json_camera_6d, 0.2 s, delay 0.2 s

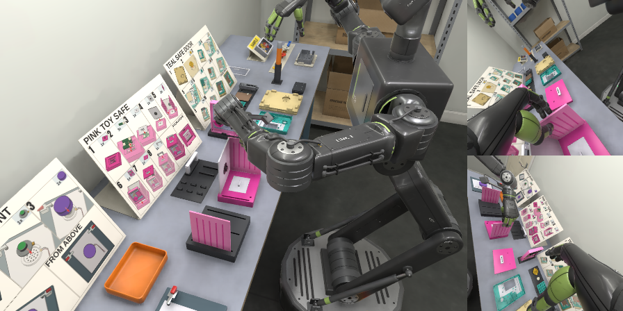R 180 -408 1266, 0 77 64, -94 21 -25, 96, tips 15 -12 123, 21 106 124, 4 106 125, -13 107 122, -28 104 102. L 35 -49 1182, 3 72 69, -27 67 -69, 14, tips 15 -32 124, 25 -62 125, 8 -61 124, -10 -42 58, -22 -40 52. Base. Camera 880, -1 -77 -64
{"right": {"position": [0.180, -0.408, 1.266], "rotation": [0.328, 0.600, -0.730, -0.945, 0.210, -0.252], "gripper": 0.096, "thumb": [0.015, -0.012, 0.123], "index": [0.021, 0.106, 0.124], "middle": [0.004, 0.106, 0.125], "ring": [-0.013, 0.107, 0.122], "little": [-0.028, 0.104, 0.102]}, "left": {"position": [0.035, -0.049, 1.182], "rotation": [0.962, 0.168, -0.215, -0.271, 0.670, -0.691], "gripper": 0.014, "thumb": [0.015, -0.032, 0.124], "index": [0.025, -0.062, 0.125], "middle": [0.008, -0.061, 0.124], "ring": [-0.010, -0.042, 0.058], "little": [-0.022, -0.040, 0.052]}, "base": [0.000, 0.000, 0.000]}

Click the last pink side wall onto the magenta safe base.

{"right": {"position": [0.180, -0.409, 1.267], "rotation": [0.328, 0.600, -0.730, -0.945, 0.210, -0.252], "gripper": 0.096, "thumb": [0.015, -0.012, 0.123], "index": [0.021, 0.106, 0.124], "middle": [0.004, 0.106, 0.125], "ring": [-0.013, 0.107, 0.122], "little": [-0.028, 0.104, 0.102]}, "left": {"position": [0.027, -0.060, 1.142], "rotation": [0.962, 0.165, -0.217, -0.271, 0.664, -0.697], "gripper": 0.015, "thumb": [0.015, -0.032, 0.125], "index": [0.024, -0.062, 0.125], "middle": [0.006, -0.063, 0.126], "ring": [-0.010, -0.039, 0.064], "little": [-0.021, -0.039, 0.058]}, "base": [0.000, 0.000, 0.000]}
